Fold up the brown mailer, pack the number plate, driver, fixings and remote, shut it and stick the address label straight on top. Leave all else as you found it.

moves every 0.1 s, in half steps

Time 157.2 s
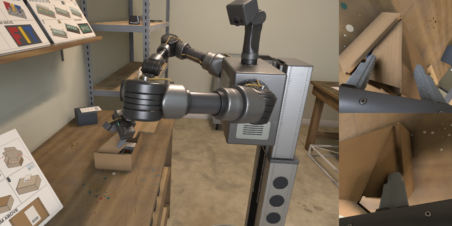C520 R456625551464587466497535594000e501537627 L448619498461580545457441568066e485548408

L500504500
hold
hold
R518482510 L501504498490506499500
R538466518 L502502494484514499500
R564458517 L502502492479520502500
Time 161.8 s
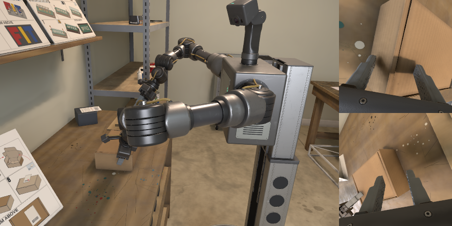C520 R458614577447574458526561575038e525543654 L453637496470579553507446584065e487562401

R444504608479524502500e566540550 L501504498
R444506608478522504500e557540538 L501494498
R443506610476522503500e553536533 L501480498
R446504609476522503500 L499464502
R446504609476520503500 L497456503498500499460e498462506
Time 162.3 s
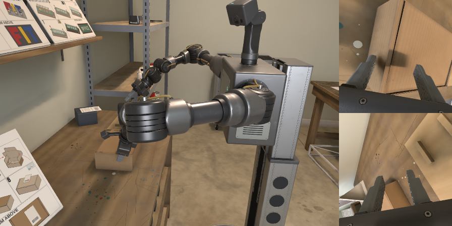C520 R443616606437564455538575554038e540553664 L453632496470579553506446584065e487559401

R442504606476520503500 L488456507499506498460e496460511
R437508604475520501500 L474460515499510496460
R425518594475520501500 L467464519497512495460
R411524579474518503500 L467464519497512495466
R400536559479514502500 L469464520498512493500
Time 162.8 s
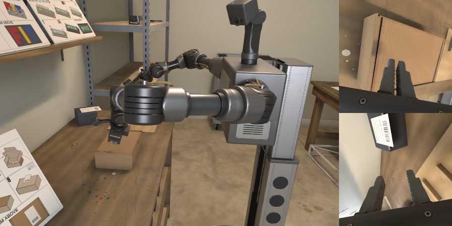C520 R423620631429552453544585528038e536560663 L446622500478581554512447584000e485550406

R398542538487510502500 L468464517498512493500
R415538518494506500500 L468464517497512495500
R438532506 L472468516499512496500
R465516500 L482478511499508498500
hold
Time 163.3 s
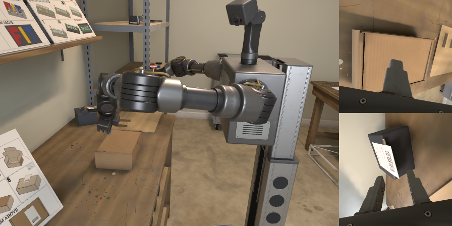C520 R407628635428550453545586523038e519570651 L439615504487583554517448584000e483545415

L502498501500500500500
hold
hold
hold
hold
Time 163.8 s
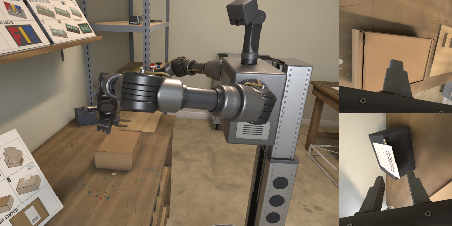C520 R407628634427550453545586523038e518570651 L439615504487583554517448584000e482545415

L501500498
L499500498
hold
hold
hold
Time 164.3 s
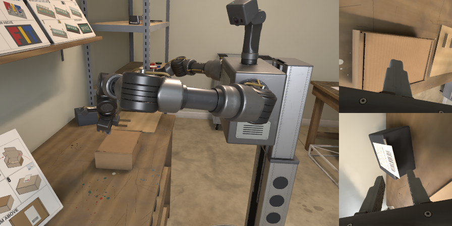C520 R407627634427550453545586523038e518570651 L439615504487583554517448584000e482545415

R485506495 L502500501
R468512488500498500500
R459518483
R459516485500498500500
R462512486
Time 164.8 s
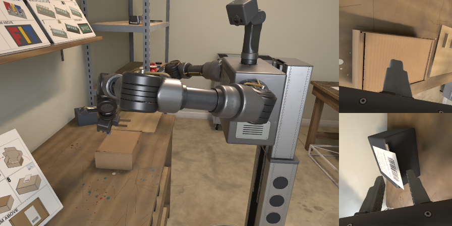C520 R399631632428550452545586523038e510575642 L439615504487583554517448584000e482545415

R469506486
R477502487
R485498489
R491496495 L500500500
hold
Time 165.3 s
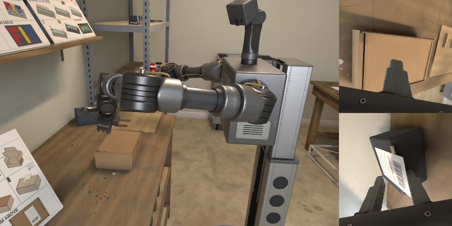C520 R394631629428550452545586523038e504578634 L439615504487583554517448584000e482545415

hold
R499500502500500500462
hold
hold
hold
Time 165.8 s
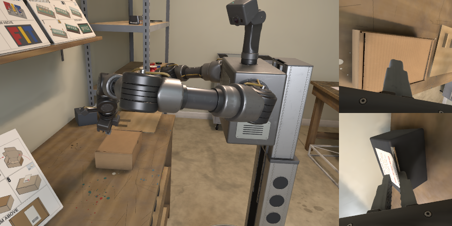C520 R393631629428550452545586523007e503578634 L439615504487583554517448584000e482545415

hold
hold
R501498498
R500492500
R500486500
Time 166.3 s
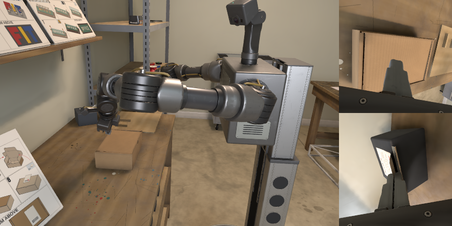C520 R393630629428550452545586523000e504578634 L439615504487583554517448584000e482545415

R502480501
R504474501
R508464502
R510454503
R516448509
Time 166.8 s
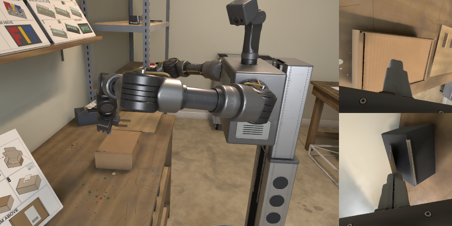C520 R394623630428550452545587523000e506571639 L439615504487583554517448584000e482545415

R522446505
R532454472500506500500e545446551
R539468435501510498500
R546474412501512498500
R547474408501514498500
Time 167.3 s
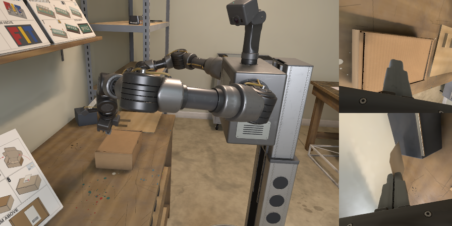C520 R404611617425551458547586520000e517559651 L439615504487583554517448584000e482545415

R547478408499514496500
R546484405499514496500
R546488403501512498500e501478498
R548490406501512498500
R548496404501514496500
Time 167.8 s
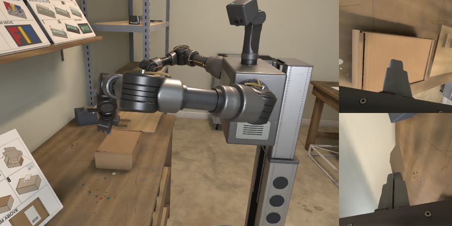C520 R416608595421553467551585515000e520554652 L439615504487583554517448584000e482545415

R546500405501514496500
R545504407501514496500
R546504405499514498500e451474449
R548504406501514498500e444470437
R548506406501514496500e437468420
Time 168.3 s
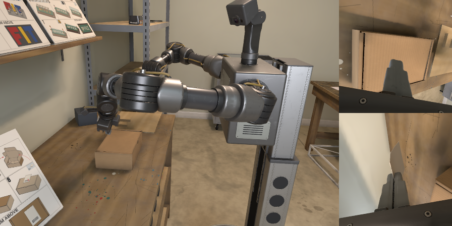C520 R430608568419555479555583507000e509548641 L439615504487583554517448584000e482545415

R548508406501514496500e429462397
R546506405501514496500
R546506405501514496500
R548506406501516496500e440448320
R548506406501516496500e462428296
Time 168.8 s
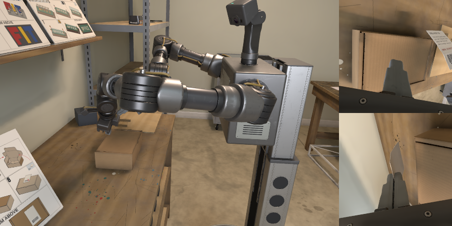C520 R442610543418557489557582500000e492537607 L439615504487583554517448584000e482545415

R547504410501516496500e491418284
R540502424503514497500e514430312
R529502446503512497500e523454365
R516502474e517478426
hold
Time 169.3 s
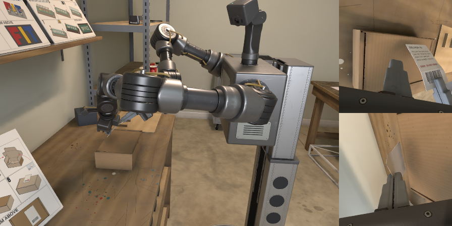C520 R450610528419558497558581496000e493523567 L439615503487583554517448584000e482545415

R499502502
hold
hold
hold
hold
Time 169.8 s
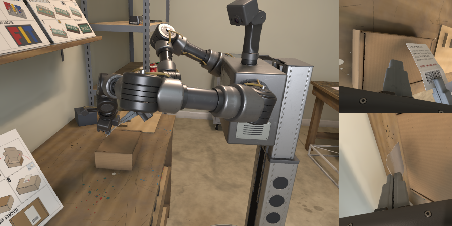C520 R450611528419559497559581496000e493523566 L439615503487583554517448584000e482545415

R502500501
hold
hold
hold
R500512500
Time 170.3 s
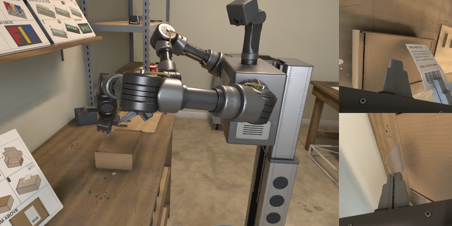C520 R450611528419559497559581496000e493523566 L439615504487583554517448584000e482545415

R502526501
R511532499
R518530497 L498502506
R521530498 L499506531
R521532498e505514456 L500512563
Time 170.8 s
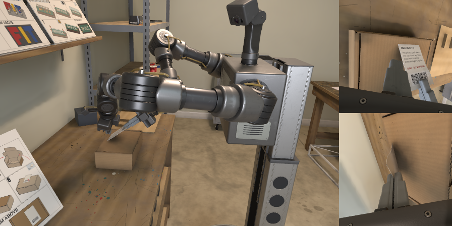C520 R454619527419559497559581496000e491529561 L439616508487583554517448584000e482545417

R516534501500502500500e505512456 L499516579
R512532502 L496516580
R510530501 L497514579
R509528499 L499520573e487506571
R504522499 L499534546e491518543
